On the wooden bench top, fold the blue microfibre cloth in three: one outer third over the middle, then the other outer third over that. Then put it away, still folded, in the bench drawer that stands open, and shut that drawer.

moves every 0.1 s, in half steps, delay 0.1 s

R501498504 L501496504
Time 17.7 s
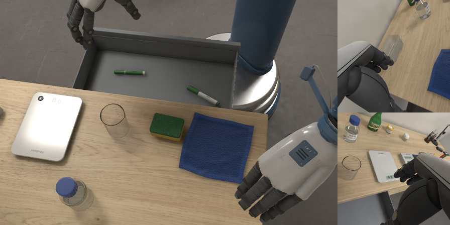C562 R451671404500600500418500443136t521485675i530648677m506649678r482650673l460647646e408598514 L548686303500600501582499557136t521515675i530352677m506351678r482350673l460353646e638690378

Li499500500m500502500
Li497500500m500527498r500515502l500503502
Li494500500m501563479r501559491l502532509
Li493500499m502577446r502584458l509576494
Lm503556439r503571424l510586454
Lm502523456r501533433l507555436
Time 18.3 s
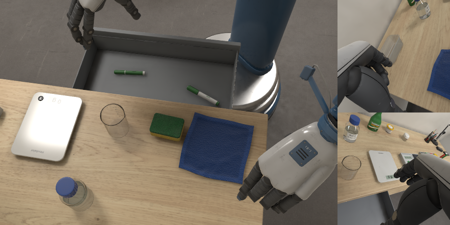C562 R451671404500600500418500443136t521485675i530648677m506649678r482650673l460647646e408598514 L548686304500600501582499557104t521516675i523354677m507427640r484426647l466411650e638690378

Lm501505483r501506465l501515451
Lm500502491l501499481
Lm500500494r501500498
Ri499500500m500497500 Lm500500495l501500497
Ri497500500m500473498r500485502l500497502 Ll501500497
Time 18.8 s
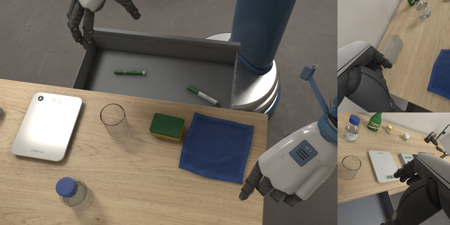C562 R451671404500600500418500443136t521485675i530648677m506649678r482650673l460647646e408598514 L548686304500600501582499557097t521516675i522357678m509438607r486443595l470445590e638690378

Ri494500500m501438479r501441491l502469509
Ri493500499m502423446r502416458l509424494 Ll501500497
Rm503444439r503429424l511413454
Rm502476456r501467433l506445432 Ll500499498
Rm501495483r501494465l502484452
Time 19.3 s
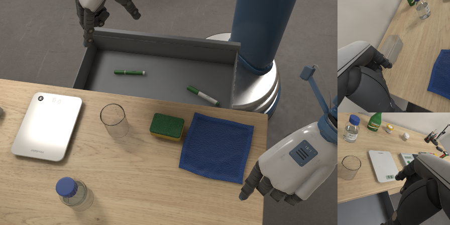C562 R451671404500600500418500443098t521484675i522644678m508564620r485558614l469558622e408598514 L548686304500600501582499557097t521516675i522357678m509438606r486443594l470445585e638690378

Rm500498491l499503479
Ri499501500m500500494r501500498l501501494 Li499499500
R504500499499498498500t500503501i499498500m500500495l501501495 L501498504500498500500t500497501i499502500
R512502493499494498500t500507501i500494500 L499498508501496502500t500493501i500506500
R529506482497488497500t500510501i500491500 L500498516503490507500t500490501i500509500
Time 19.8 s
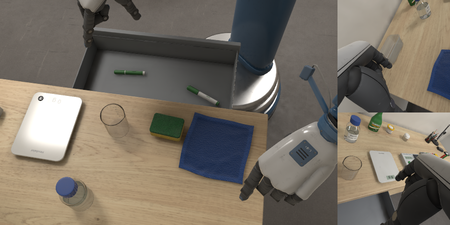C562 R451671404501600500418500442095t522486676i521642678m509562606r486557594l470555585e408598514 L548686304500600501582499558095t522514676i521358678m509438606r486443594l470444585e638690378

R546510471495482494500t500511501i500491500 L499496524506484511500t500489501i500509500
R561516458492474491500t500510500i500490500 L499498531508478514500t500490500i500509500
R572520449491470489500t500510500i500490500 L499500537511474514500t500490500i500510500
R579522444491468489500t500511500i500489500 L499502540513470516500t500489500i500511500
R583520441490466488500t500511500i500490500 L497504541513470516500t500489500i500511500
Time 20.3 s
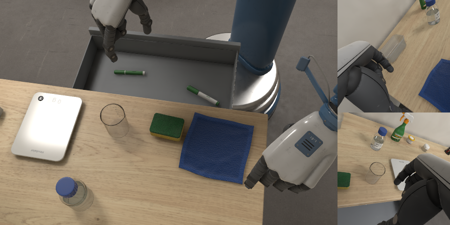C562 R466676393508600497432503426069t522503677i521626678m509562606r486557594l470555585e410603508 L547686311488599507569503572070t522497677i521374678m509438606r486443594l470444585e636697385

R580522440488466489500t500511500i500489500 L499506540511470517500t500489500i500511500
R579526444487466487500t500510500i500489500 L497508538512472518500t500490500i500511500
R574530448487466487500t500510500i500489500 L499510537514472517500t500490500i500511500
R566532452489468486500t500510500i500489500 L499510537513472516500t500490500i500511500
R555530460491474489500t500510500i500489500 L498510535511472514500t500490500i500511500
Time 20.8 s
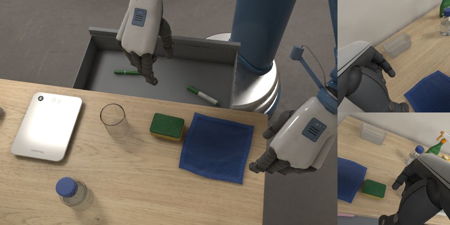C562 R487683377519598494459502409045t522519677i521608678m509562606r486557594l470555585e415613497 L545688320469594512546503589045t522481677i521392678m509438606r486443594l470444585e630709398

R540526473491482492500t500510500i500495500 L498512532510476512500t500490500i500505500
R529520482493488495500t500510500i500495500 L500510528509482511500t500490500i500505500
R521516488t500500499r500501499 L499508524505488506500t500501500i500502500
R518512488t500508498i501487497m500500498r500501497l500500498 L498508522t500493498i501513498m500500498r500499498l500500498
R518514491t500501500i500498500m500501500r500501500l501500500 L496510524503500500500t500499500i500502500m500499500r500499500l501500500
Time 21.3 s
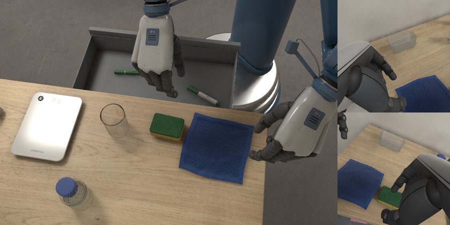C562 R496689370524597493471501404029t522530676i522599678m509562605r486557594l470555585e419621492 L544691327458590512529501596030t522470677i522400678m509438605r486443594l470444585e625717411

R518516491t499503500i499500500m500500501r500500501 L496512524t499495500i499501500m500500501
R517516492t500501501 L496510524500500500500t500498501r500500501l500500501
R517516492t500508499i500491498m500500499r500500499l500500499 L497512525t500492498i500509498m500500499r500500499l500500499
R517514492t502519496i503480495m500500495r500500496l500500496 L497512525t501482496i502519495m500501495r500500496l500500496
R517514492t500500501i500501500m500501500r500499500l500501500 L498514522t500500501i500498500m500500501r500501500l501500500
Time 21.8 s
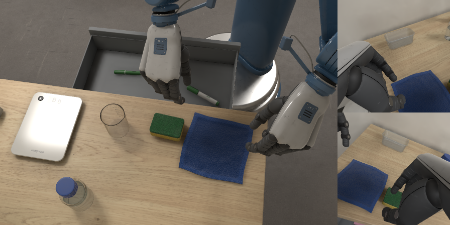C562 R500694366525597493471500404018t522538676i522593677m509562604r486557593l470555584e422624488 L543695333458590513529500596018t522462676i522408677m509438605r486443593l470444584e626719417

R517516492i499509502m500500502r500500502l500500501 L498514522t500506502i499491502m500500502r500500501
R517518492t499490502 L498516522
R514518492 L498516522l500500501
R512518493 L498516522t500501500
R515518493 L496516521
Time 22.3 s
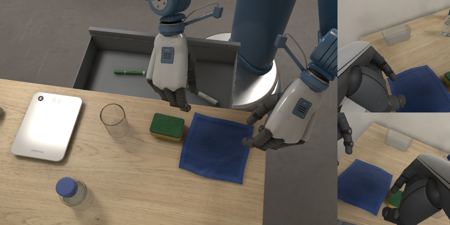C562 R504699363524597493471500404022t521536676i522597678m509562605r486557594l469555584e425627484 L542700338458590513529500596022t522464677i522404678m509438605r486443594l470444584e626721424

R515518493e514526489 L496516521
R515518493e515536490 L498518520
R513518494e517544492 L498518520
R513518494e516544495 L498518520
R513520494e516542495 L498518520
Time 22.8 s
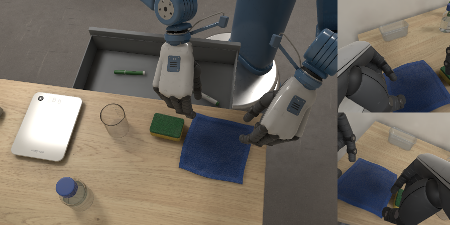C562 R508705361525597493471501404022t521536676i522597678m509562605r486557594l469555584e429634482 L541705343458590513529500596022t522464677i522403678m509438605r486443594l470445585e627723432

R513520494e518540493 L498520520
R513520494e517544496 L497518518
R512520493e519544498 L497518518
R511518494e517534496 L498518517
R511514494 L500516516
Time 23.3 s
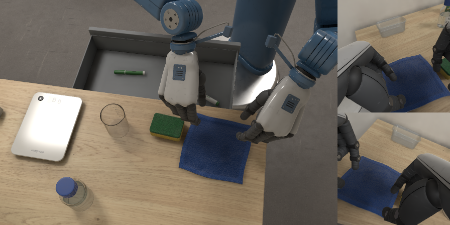C562 R511711358525597493471501404022t521536676i522597678m509562605r486557594l469555584e433645480 L541711347458590513529500596022t521464677i522403678m509438605r486443594l470445585e627724440

R509510498 L500510513
hold
hold
hold
hold
hold
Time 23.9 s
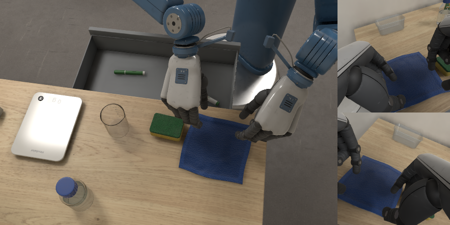C562 R512713357525597493471500404022t521536676i522597678m509562605r486557594l469555584e435648480 L540713349458590513529500596022t521464677i522403678m509438605r486443594l470445585e628724444

R501494504 L501494504
hold
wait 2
R503508503 L503508503e508498501
R504518502 L504520505e526492507
R507534502499498498500e515544506 L506538508500498500500e541486519
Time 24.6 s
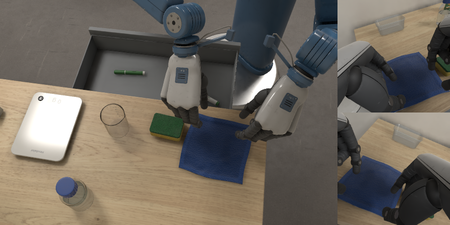C562 R512713358524597493471500404022t521536676i522597678m509562605r486557594l469555584e435648480 L541713349458590513529500596022t522464677i522403678m509438605r486443594l470445585e628724444

R508542501499496498500e520564512 L508548509e534488532
R508544504e520556509 L508544509500498500500e536486525
R504532502 L503534507e542482510
R501522502 L503524503e531486503
R501516502 L501518504e511496507
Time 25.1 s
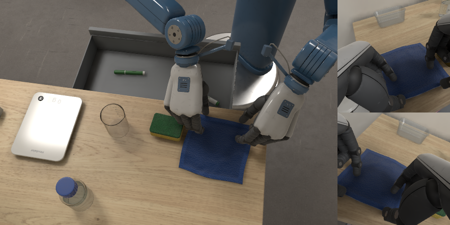C562 R514723357525597493472500404022t521536676i522597678m509562605r486557594l469555584e438658482 L542724350458590513528499596022t521464677i522403678m509438605r486443594l470445585e639719449

R501510504 L501510504e499502506
R501510504500500500500 L500510503t499500500e495504504
Ri499502501 Le497504503
Li499500500
Lt498501500
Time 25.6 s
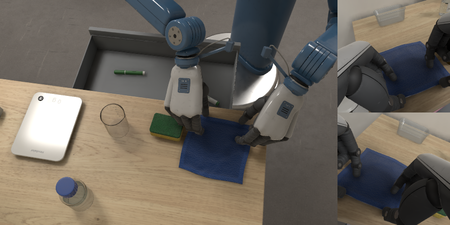C562 R514724357525596492472499404021t522536676i522596678m509562605r486557594l469555584e439659482 L542725350458590513528500596022t522464677i522403678m509438605r486443594l470445585e641719449

R501506504
R501504504i499503501
Rt500499501
hold
Rt500500501i499504500
Rt500500499 Lt498500500
Rt500502499i499502500 Lt498499500i499501500
Ri499501501 Lt499497499i500503499
Rt500505500i500497500r500500499 Lt500489498i501511498m500500496r500500497l500500497
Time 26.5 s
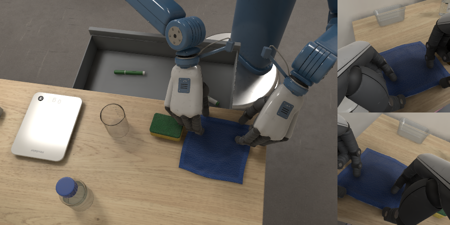C562 R514724357525596492473499404021t521536676i521597678m509562605r486557594l469555584e439659482 L542725350458590513528500596022t522464676i522403678m509438605r486443594l470445585e641719449

Rt500511498i501490498m500500496r500500496l501501497 Lt501481495i502519495m500501495r500500496l501500496
Rt501519496i502482495m500499495l501501496 Lt501475493i503523493r500500496l501499496
Rt502519494i503480494r500500496 Lt501475492i503522492m500500495r500500496l501499496
Rt501512497i502488497m500500495r500500496l501501496 Lt500487497i502511497m500500495r500500496l501499496
Rt500502500i500498500m500500495r500500496 Lt500493499i501506499r500499496
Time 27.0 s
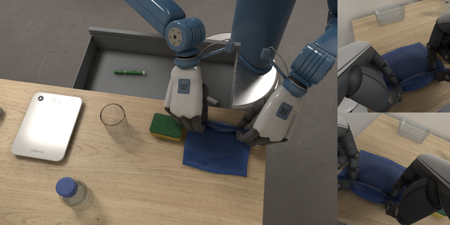C562 R514725357525596492472499404000t523554673i523582674m509561600r486557590l470556581e439660482 L542726350458590513528499596000t524446672i524422673m509439600r486443589l470444580e641719450

Rr500501496l501501497 Lm500500496r500499496l500499497
Rt499499501i499500501m500500496r500501496l500501497 Lt499497500i500504500m500500496r500499496l500499497
Rm500500496r500501496l500501497 L501502502t499499500i500502500m500500496r499499496l500499497
Rt500499501i500501501m500500496r499501496l500501497 Lt498501501i499500501m500499496r499499496l500499497
Rt500503500i500497500m500501497r499501497l500501497 Lt498499501i499501501r499499497
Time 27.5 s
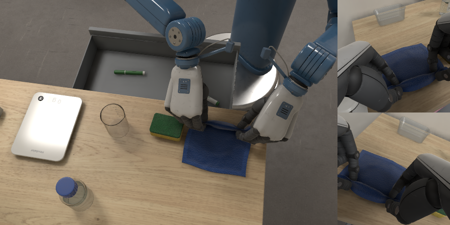C562 R514724357525596492472500404000t522554673i523580675m509561594r486558584l470558576e439660482 L542726350458590512528500596000t524446673i524421675m509439593r486442583l470442575e641719450

Rt500502500i500499500m500502498r499501497 Lt498500501i499500501m500498498r500498498l500499498
Rt501508498i501493498r500502498 Lt499494499i501506499r500498500l500499500
Rt500509497i501491497m500502499 Lt499492498i501508498r500498500
Rt501516495i502485495r500502499 Lt500488496i502511496
Rt501516494i502484494 Lt500489497m500499500r500499499
Rt502524490i504476490 Lt500481493i503518493
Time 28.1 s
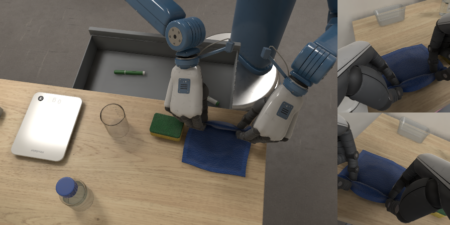C562 R514724357525596492472500404000t522556674i523579676m509564590r486560580l469559573e439659482 L542726350458590512528500596000t523446675i524422676m509437589r486439580l469440573e641719450

Rt503526489i505475489 Lt501478492i504520492
Rt502525490m500500499 Li504521491
Rt502524490i504477490
Rt500522492i495479491 Lt500480493i502520492l501500499
Rt501519493i493481492 Lt499481493i501518492
Rt503518493i497481492 Lt499482494i501518493
